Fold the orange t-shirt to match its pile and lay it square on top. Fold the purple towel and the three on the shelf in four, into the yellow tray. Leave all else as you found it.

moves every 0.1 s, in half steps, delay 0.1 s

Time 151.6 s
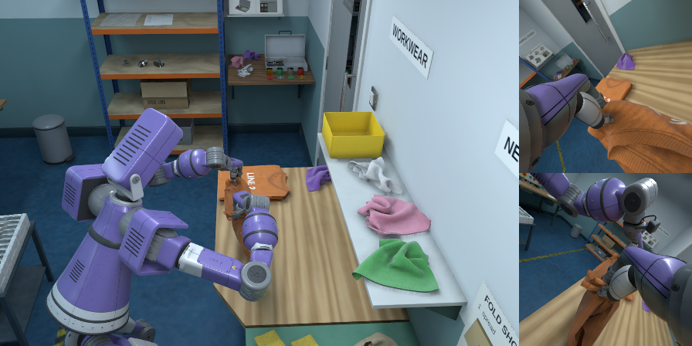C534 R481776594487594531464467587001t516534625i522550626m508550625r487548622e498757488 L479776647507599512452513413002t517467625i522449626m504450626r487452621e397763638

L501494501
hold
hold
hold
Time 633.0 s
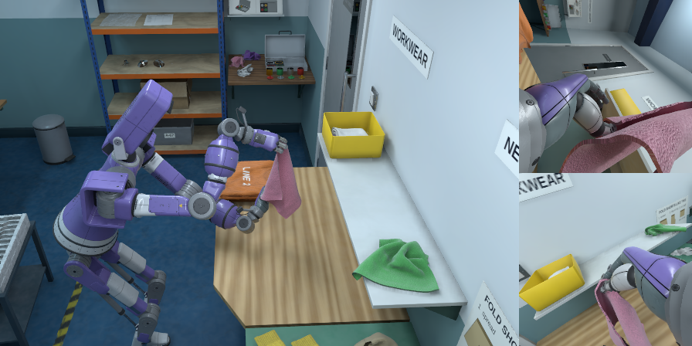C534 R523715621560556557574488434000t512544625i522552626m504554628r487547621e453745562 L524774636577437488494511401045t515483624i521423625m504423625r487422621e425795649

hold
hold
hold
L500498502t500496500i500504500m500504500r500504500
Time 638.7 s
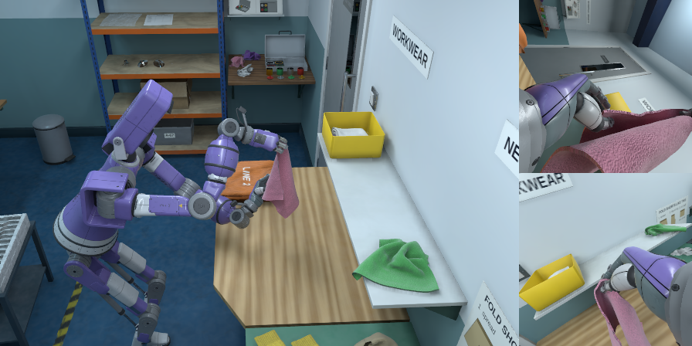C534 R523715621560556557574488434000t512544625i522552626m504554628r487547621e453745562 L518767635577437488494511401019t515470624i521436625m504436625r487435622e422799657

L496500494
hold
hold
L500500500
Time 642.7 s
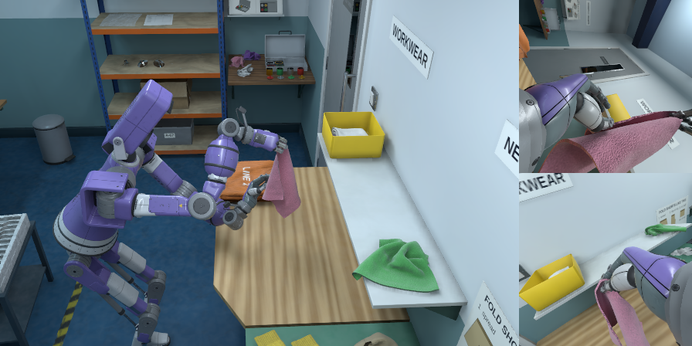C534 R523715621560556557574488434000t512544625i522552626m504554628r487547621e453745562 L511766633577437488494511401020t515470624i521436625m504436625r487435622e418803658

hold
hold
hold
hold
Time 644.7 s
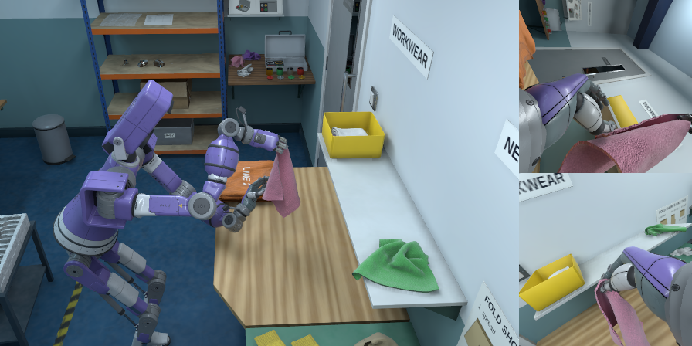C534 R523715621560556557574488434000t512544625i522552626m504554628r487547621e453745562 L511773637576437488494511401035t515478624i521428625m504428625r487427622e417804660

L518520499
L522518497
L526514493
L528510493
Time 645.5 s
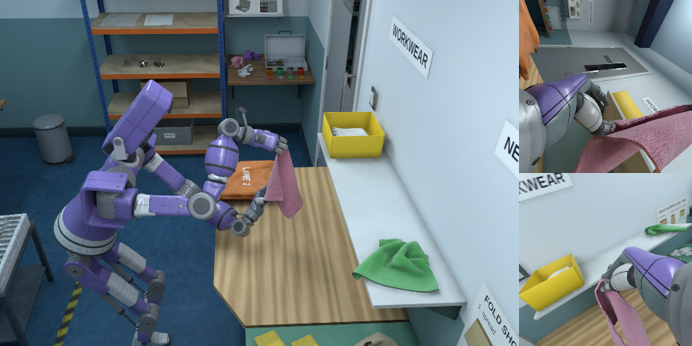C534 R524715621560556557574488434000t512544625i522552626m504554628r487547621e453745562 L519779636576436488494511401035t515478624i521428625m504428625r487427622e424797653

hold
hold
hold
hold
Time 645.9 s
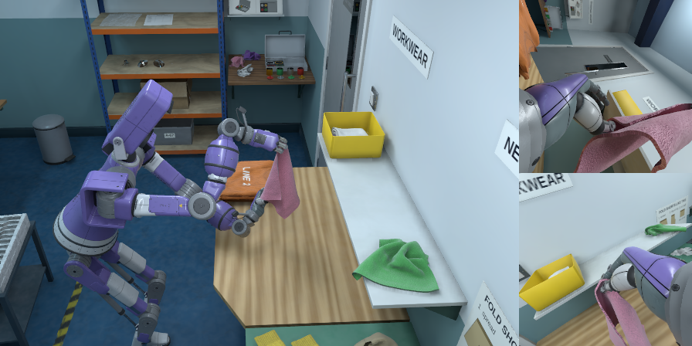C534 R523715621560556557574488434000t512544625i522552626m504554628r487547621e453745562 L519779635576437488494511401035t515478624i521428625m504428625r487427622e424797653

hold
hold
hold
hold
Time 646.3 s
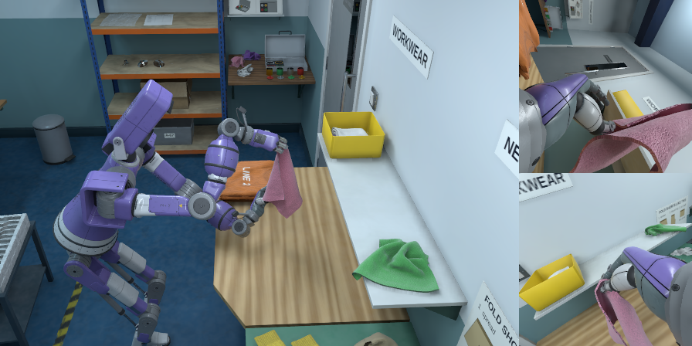C534 R523715621560556557574488434000t512544625i522552626m504554628r487547621e453745562 L519779635577437488494511401035t515478624i521428625m504428625r487427622e424797653

hold
hold
hold
hold
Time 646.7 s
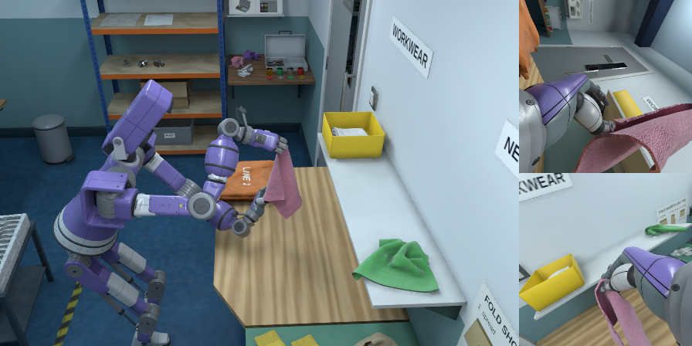C534 R523715621560556557574488434000t512544625i522552626m504554628r487547621e453745562 L519779635577437488494511401035t515478624i521428625m504428625r487427622e424797653

hold
hold
hold
hold
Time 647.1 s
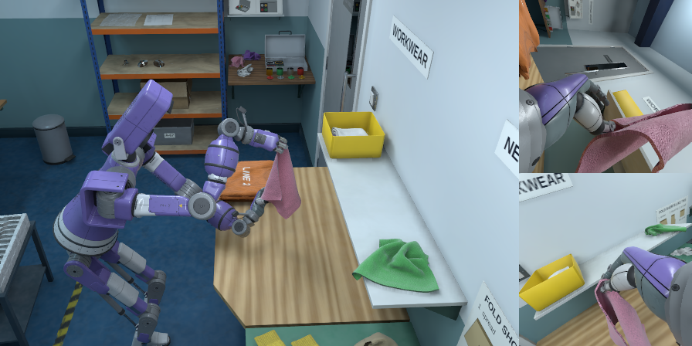C534 R523715621560556557574488434000t512544625i522552626m504554628r487547621e453745562 L519779635577437488494511401035t515478624i521428625m504428625r487427622e424797653

hold
hold
hold
hold
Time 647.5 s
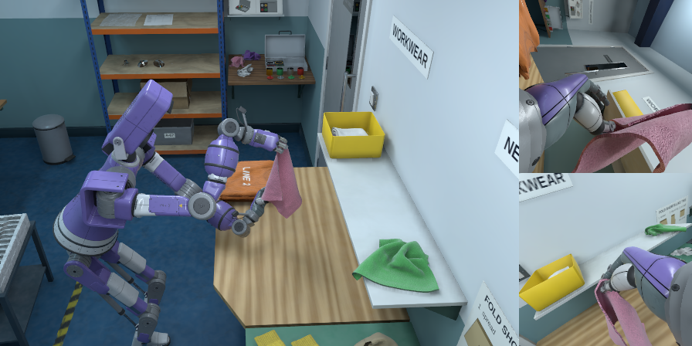C534 R523715621560556557574488434000t512544625i522552626m504554628r487547621e453745562 L519779635577437488494511401035t515478624i521428625m504428625r487427622e424797653

hold
hold
hold
hold
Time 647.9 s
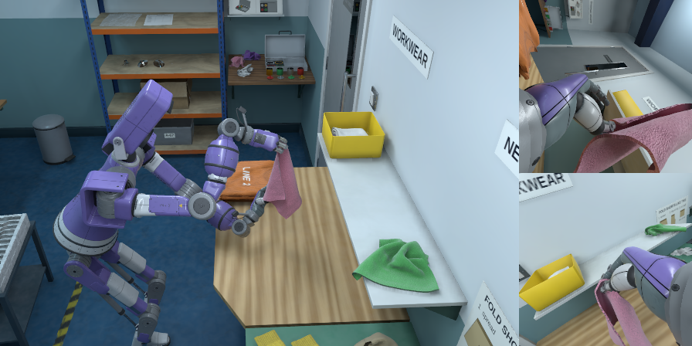C534 R523715621560556557574488434000t512544625i522552626m504554628r487547621e453745562 L519779635577437488494511401035t515478624i521428625m504428625r487427622e424797653

hold
hold
hold
hold
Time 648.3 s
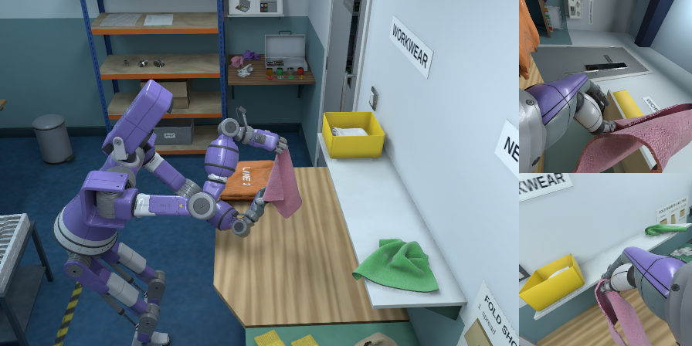C534 R523715621560556557574488434000t512544625i522552626m504554628r487547621e453745562 L519779635577437488494511401035t515478624i521428625m504428625r487427622e424797653

hold
hold
hold
hold
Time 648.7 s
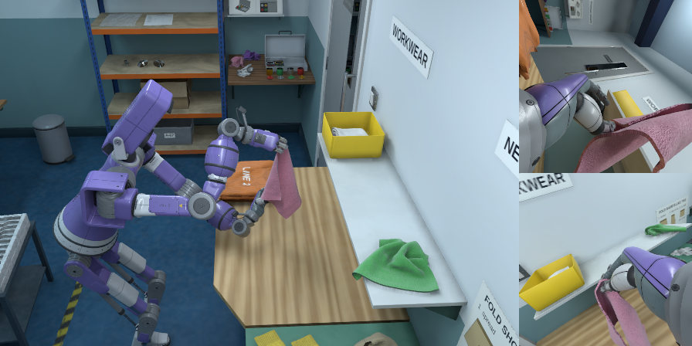C534 R523715621560556557574488434000t512544625i522552626m504554628r487547621e453745562 L519779635577437488494511401035t515478624i521428625m504428625r487427622e424797653

hold
hold
hold
hold
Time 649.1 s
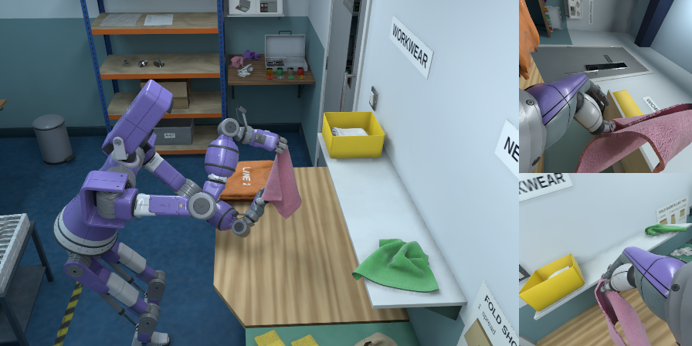C534 R523715621560556557574488434000t512544625i522552626m504554628r487547621e453745562 L519779635577437488494511401035t515478624i521428625m504428625r487427622e424797653

hold
hold
hold
hold
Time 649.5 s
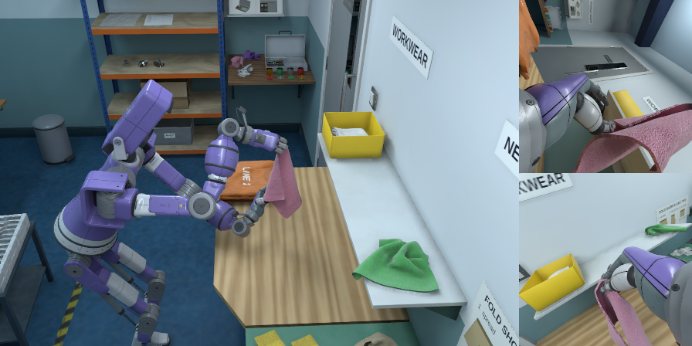C534 R523715621560556557574488434000t512544625i522552626m504554628r487547621e453745562 L519779635577437488494511401035t515478624i521428625m504428625r487427622e424797653

hold
hold
hold
hold
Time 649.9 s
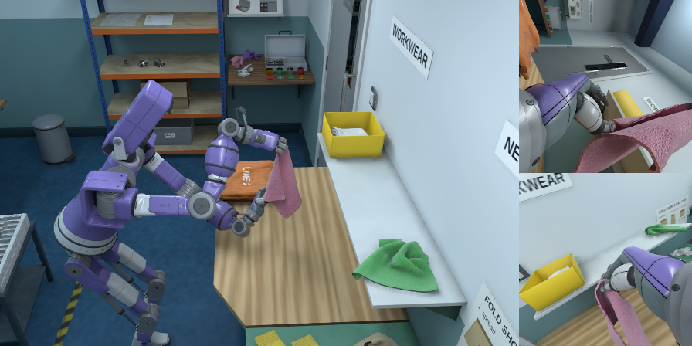C534 R523715621560556557574488434000t512544625i522552626m504554628r487547621e453745562 L519779635577437488494511401035t515478624i521428625m504428625r487427622e424797653

hold
hold
hold
hold
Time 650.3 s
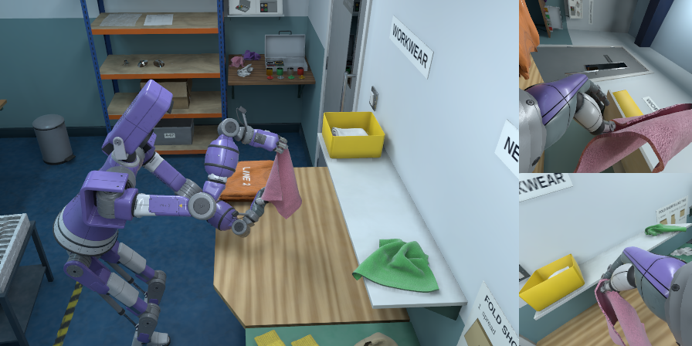C534 R523715621560556557574488434000t512544625i522552626m504554628r487547621e453745562 L519779635577437488494511401035t515478624i521428625m504428625r487427622e424797653

hold
hold
hold
hold
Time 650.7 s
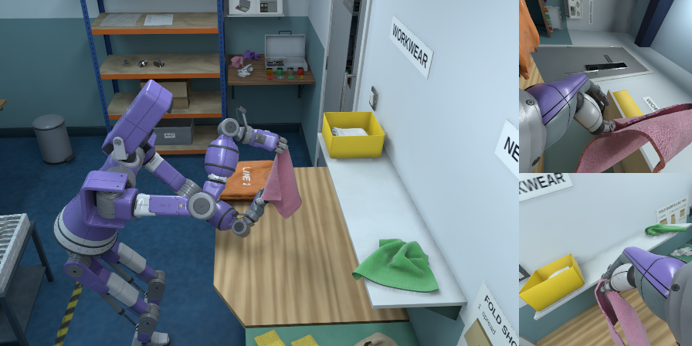C534 R523715621560556557574488434000t512544625i522552626m504554628r487547621e453745562 L519779635577437488494511401035t515478624i521428625m504428625r487427622e424797653

hold
hold
hold
hold
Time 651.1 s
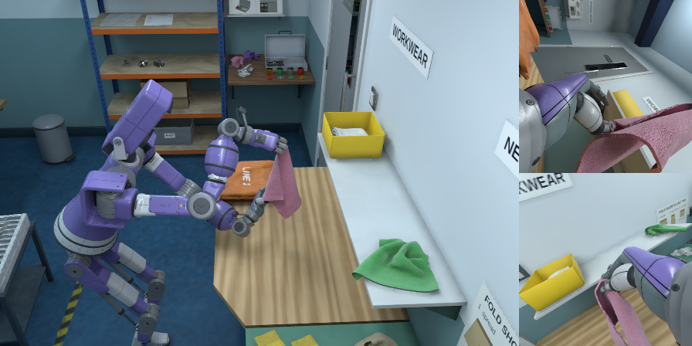C534 R523715621560556557574488434000t512544625i522552626m504554628r487547621e453745562 L519779635577437488494511401035t515478624i521428625m504428625r487427622e424797653

hold
hold
hold
hold
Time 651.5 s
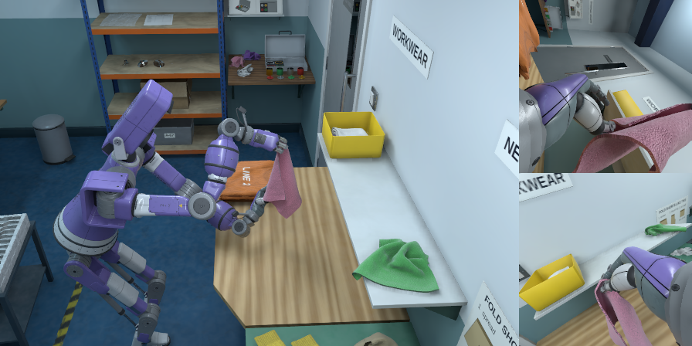C534 R523715621560556557574488434000t512544625i522552626m504554628r487547621e453745562 L519779635577437488494511401035t515478624i521428625m504428625r487427622e424797653

hold
hold
hold
hold
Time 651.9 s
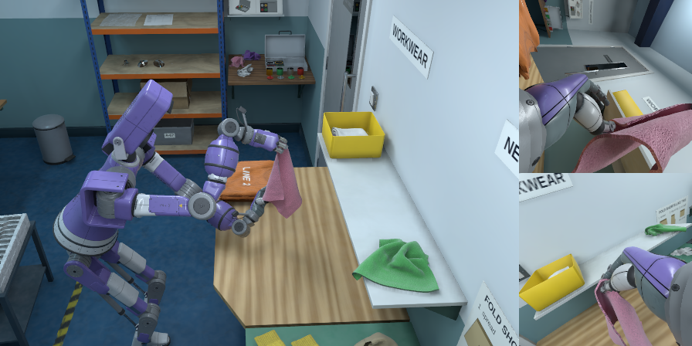C534 R523715621560556557574488434000t512544625i522552626m504554628r487547621e453745562 L519779635577437488494511401035t515478624i521428625m504428625r487427622e424797653

hold
hold
hold
hold
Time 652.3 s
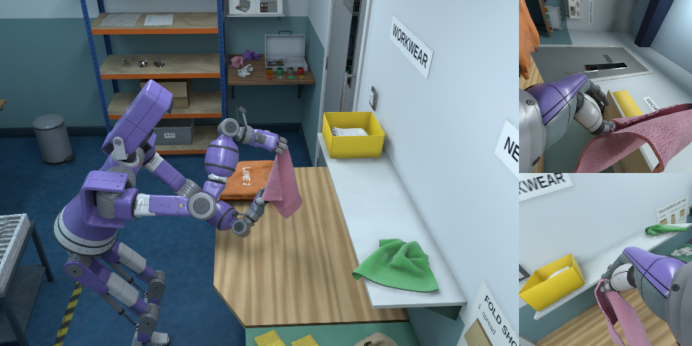C534 R523715621560556557574488434000t512544625i522552626m504554628r487547621e453745562 L519779635577437488494511401035t515478624i521428625m504428625r487427622e424797653

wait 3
L502500498500502500500
L506500496500504500500
L508500496500506500500e510492506
L508500494500506500500e512492509
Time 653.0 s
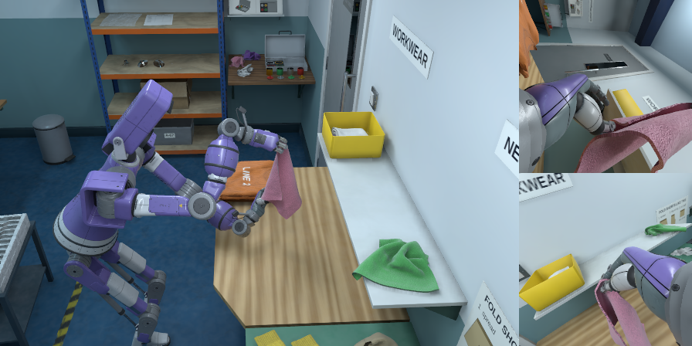C534 R523715621560556557574488434000t512544625i522552626m504554628r487547621e453745562 L520779635576437487492511401035t515478624i521428625m504428625r487427622e424797653

L508498496500508500500e508494508
L508498494500508500500e504498506
L508496494500510500500e502498506
L508498496500510500500e502500508
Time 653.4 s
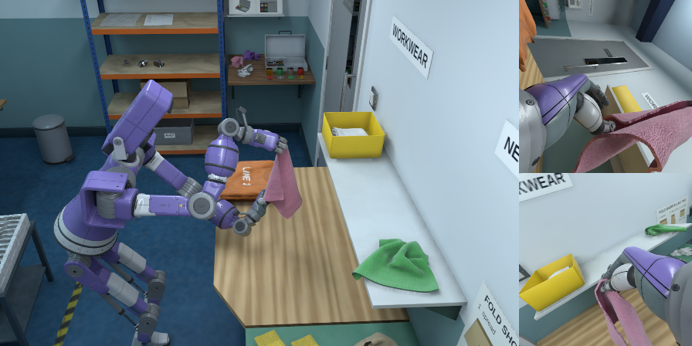C534 R523715621560556557574488434000t512544625i522552626m504554628r487547621e453745562 L522779634575436483488511401035t515478624i521428625m504428625r487427622e426795654

L506494498500510500500
L504496498500510500500
L502492498500508500500
L502488498
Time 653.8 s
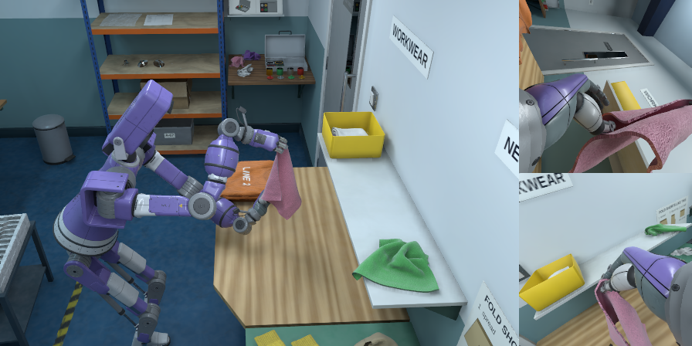C534 R523715621560556557574488434000t512544625i522552626m504554628r487547621e453745562 L523778633574436478480511403035t515478624i521428625m504428625r487427622e426795657

L500482500
L500478500
L500480500
L500482500
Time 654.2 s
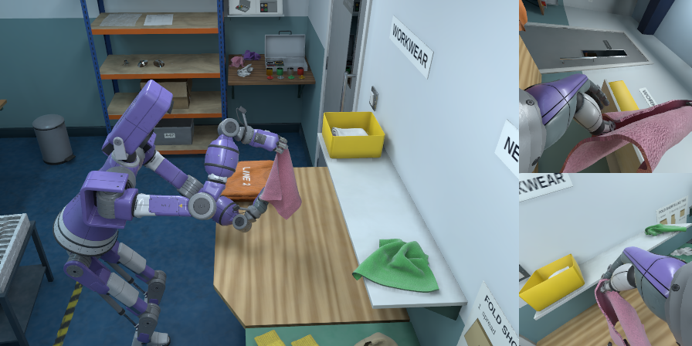C534 R523715621560556557574488434000t512544625i522552626m504554628r487547621e453745562 L523774633574437477479511403035t515478624i521428625m504428625r487427622e426796659

hold
hold
hold
hold
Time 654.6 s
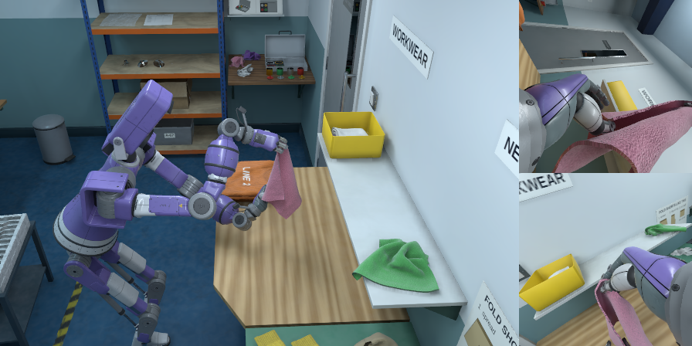C534 R523715621560556557574488434000t512544625i522552626m504554628r487547621e453745562 L523773633574436477479511403035t515478624i521428625m504428625r487427622e426796659

hold
L498492500
L496484498
L496480498
L496482500
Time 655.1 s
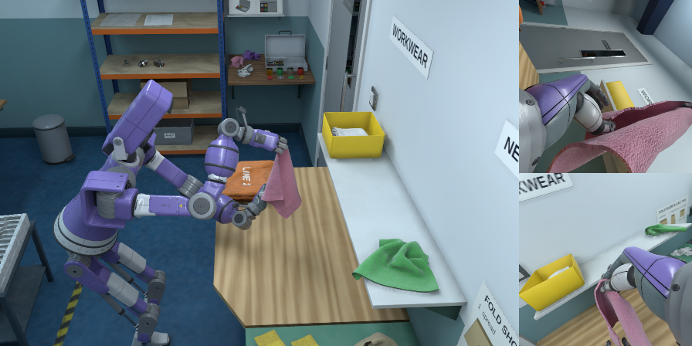C534 R523715621560556557574488434000t512544625i522552626m504554628r487547621e453745562 L523771633574436477479511403035t515478624i521428625m504428625r487427622e426796660

L498488500
hold
hold
hold
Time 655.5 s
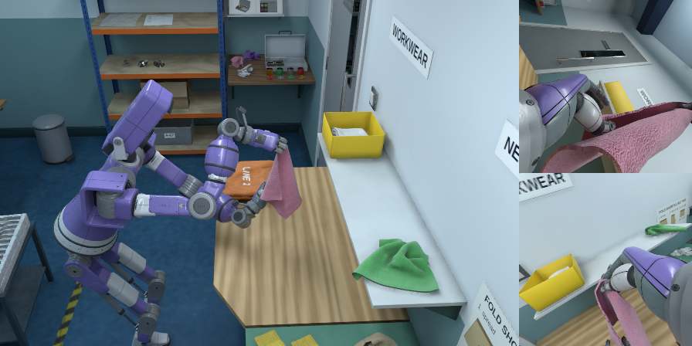C534 R523715621560556557574488434000t512544625i522552626m504554628r487547621e453745562 L522769633574437477479511403035t515478624i521428625m504428625r487427622e426796661

hold
hold
hold
hold
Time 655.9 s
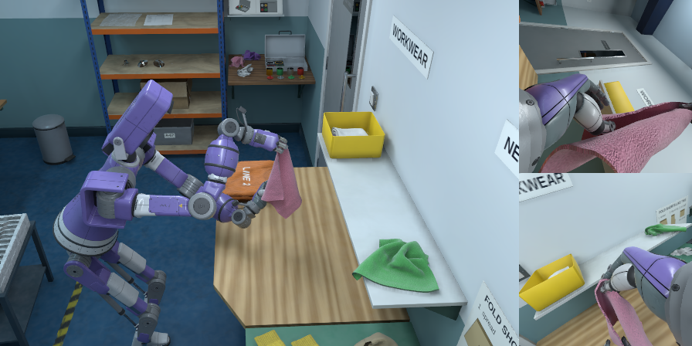C534 R523715621560556557574488434000t512544625i522552626m504554628r487547621e453745562 L522769633574436477479511403035t515478624i521428625m504428625r487427622e426796661

hold
hold
hold
Lt500494500i500504500m500505500r500505500
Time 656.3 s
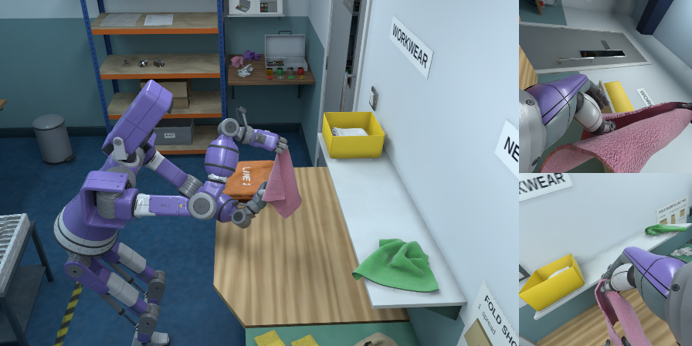C534 R523715621560556557574488434000t512544625i522552626m504554628r487547621e453745562 L522769633574436477479511403035t515478624i521428625m504428625r487427622e426796661

hold
Li500504500m500505500r500505500
Lt500496500i500504500m500505500r500505500
Lt500496500i500504500m500505500r500505500
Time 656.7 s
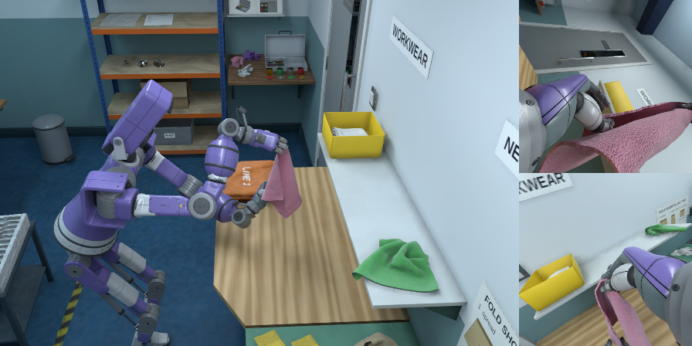C534 R523715621560556557574488434000t512544625i522552626m504554628r487547621e453745562 L522769632574436477479511403024t515472624i521432625m504433625r487433622e426796661

Lt500496500i500504500m500505500r500505500
Lt500496500i500504500m500505500r500505500
Lt500496500i500504500m500505500r500505500
Lt500496500i500504500m500505500r500505500
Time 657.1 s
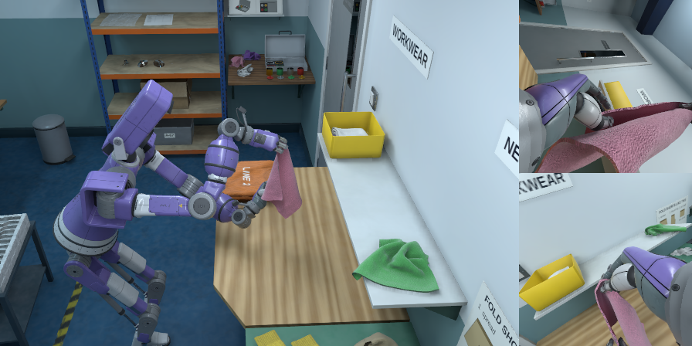C534 R523715621560556557574488434000t512544625i522552626m504554628r487547621e453745562 L522769633574436477479511403015t515468624i521437625m504439625r487439622e426796661

L498500500t500496500i500504500m500505500r500505500
Lt500496500i500504500m500505500r500505500
Lt500496500i500504500m500505500r500505500
Lt500496500i500505500m500505500r500506500
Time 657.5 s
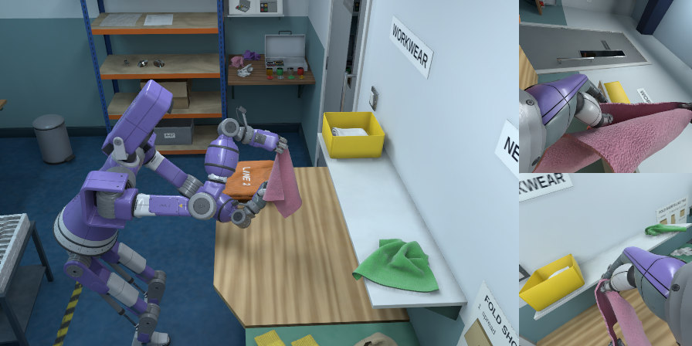C534 R523715621560556557574488434000t512544625i522552626m504554628r487547621e453745562 L522769633574436477479511403003t515463624i521443625m504446625r487446622e425796661

Lt500495500i500505500m500506500r500506500
Lt500494500i500505500m500506499r500505500
Lt500492499i500506499
Lt500496499i500507499
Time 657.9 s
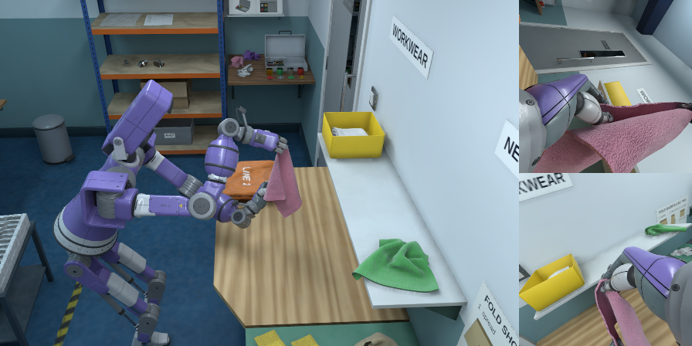C534 R523715621560556557574488434000t512544625i522552626m504554628r487547621e453745562 L522769633574436477479511403000t515463626i521446626m503449627r487452622e425796661

Lt501488496m501506497
Lt503472489i498515494m501511495
Lt505458478i497522489m502514492
Lt507453474i498525487m502516491
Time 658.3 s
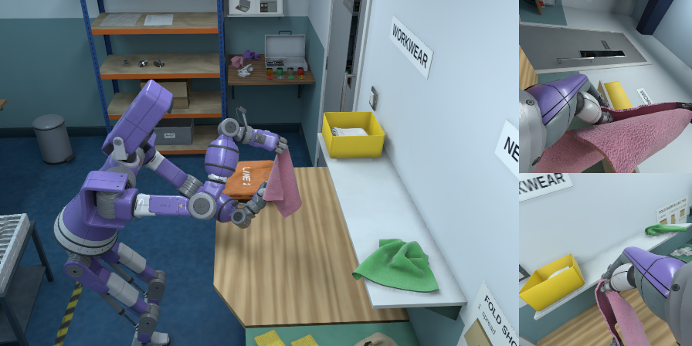C534 R523715621560556557574488434000t512544625i522552626m504554628r487547621e453745562 L522769633574436477479511403000t514463626i520449626m503450627r487453622e425796661

hold
hold
hold
Lt506455474
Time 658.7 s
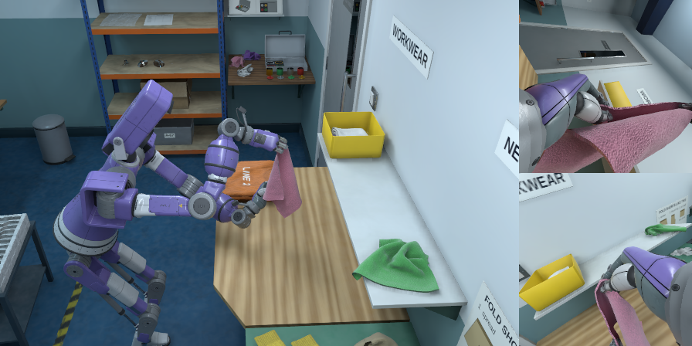C534 R523715621560556557574488434000t512544625i522552626m504554628r487547621e453745562 L522769633574436477479511403000t515461625i521448626m504450627r487453622e425796661

hold
hold
L498500500
hold
hold
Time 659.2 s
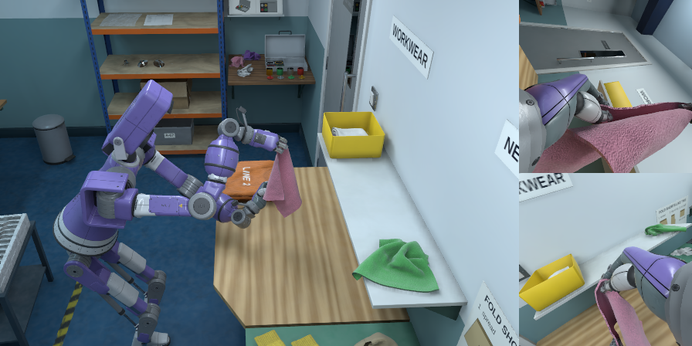C534 R523715621560556557574488434000t512544625i522552626m504554628r487547621e453745562 L522769632574436477479511403000t515461625i521448626m504450627r487453622e425796661

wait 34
R498502496500498500500 L496500502504502502500
R494504490498496498500e499500476 L494500506508502504500
R493506486496496496500 L492502510510502504500
R493506486496494496500 L492500508512504505500
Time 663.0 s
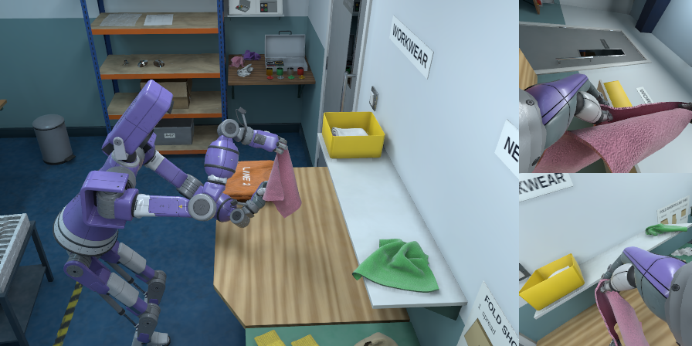C534 R523715620560556557575487435000t512544625i522552626m504554628r487547621e452746560 L521769633574438475478513403000t515461625i521448626m504450627r487453622e424797663

R493510486496494498500 L492500510514504505500
R491508482496494498500 L489500512516504507500
R491510482496492496500 L488498509516504507500e488502548
R491512480496492496500 L488500509518506507500
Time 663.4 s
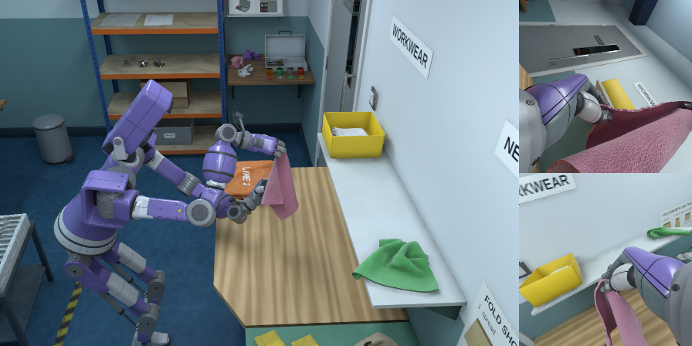C534 R521717617559556558577483438000t512544625i522552626m504554628r487547621e452748555 L519769635576444467475521405000t515460625i521448626m504450627r487453622e421799670

R491514478496490496500 L487498511518506507500
R489514477496490496500 L487498513520506509500
R487516475494490494500 L485498511522506509500
R487518475494490494500 L483498511522506509500
